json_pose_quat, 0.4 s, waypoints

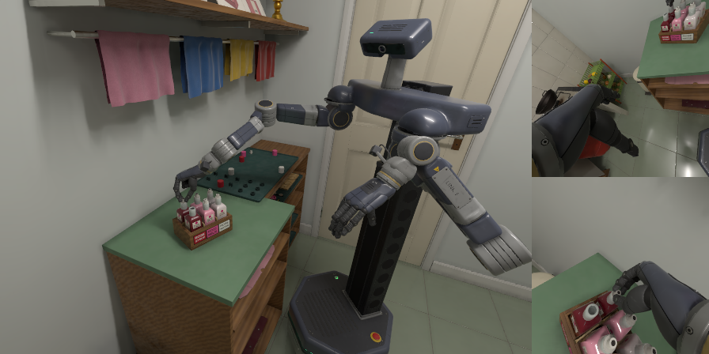R 714 -107 163, 20 9 -98, 89 -43 14, 4, tips 16 40 123, 24 58 125, 5 60 127, -10 43 56, -22 41 51. L 288 295 265, 0 0 -100, -100 0 0, 96, tips 15 12 123, 21 -106 124, 4 -106 125, -13 -107 122, -28 -104 102. Base. Camera 677 765 678, -26 -85 -45, -96 28 4
{"right": {"position": [0.714, -0.107, 0.163], "rotation": [0.017, 0.838, 0.535, 0.107], "gripper": 0.004, "thumb": [0.016, 0.040, 0.123], "index": [0.024, 0.058, 0.125], "middle": [0.005, 0.060, 0.127], "ring": [-0.010, 0.043, 0.056], "little": [-0.022, 0.041, 0.051]}, "left": {"position": [0.288, 0.295, 0.265], "rotation": [0.001, -0.707, 0.707, -0.002], "gripper": 0.096, "thumb": [0.015, 0.012, 0.123], "index": [0.021, -0.106, 0.124], "middle": [0.004, -0.106, 0.125], "ring": [-0.013, -0.107, 0.122], "little": [-0.028, -0.104, 0.102]}, "base": [0.000, 0.000, 0.000]}

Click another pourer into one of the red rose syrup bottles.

{"right": {"position": [0.717, -0.106, 0.163], "rotation": [0.012, 0.839, 0.534, 0.099], "gripper": 0.000, "thumb": [0.016, 0.052, 0.120], "index": [0.023, 0.050, 0.123], "middle": [0.005, 0.049, 0.122], "ring": [-0.011, 0.042, 0.056], "little": [-0.021, 0.041, 0.052]}, "left": {"position": [0.294, 0.294, 0.264], "rotation": [0.000, -0.707, 0.707, 0.000]}}
